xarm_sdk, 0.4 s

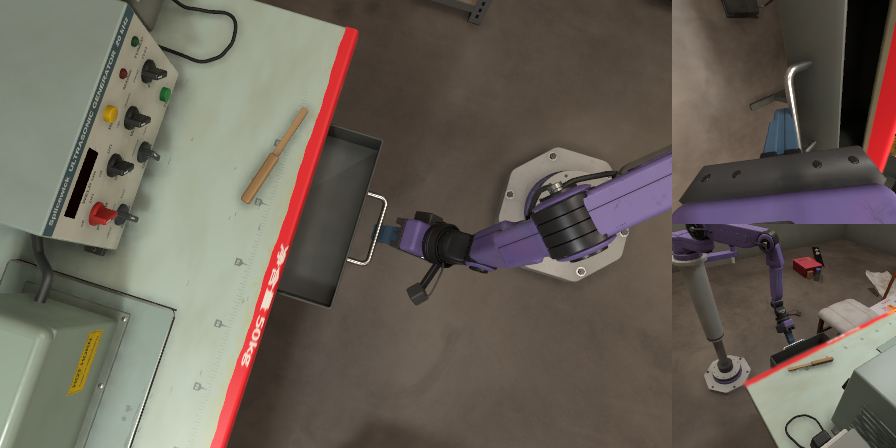R 502 279 20, 68 0 -74, 74 1 68, 0. Camera 543 398 1056, 4 -11 -99, -95 -30 0
arm.set_servo_cartesian([502.0, 279.3, 20.4, 137.5, 0.2, 90.3])
arm.set_gripper_position(0)

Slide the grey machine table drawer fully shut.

arm.set_servo_cartesian([572.4, 279.5, 21.9, 135.9, -0.1, 89.8])
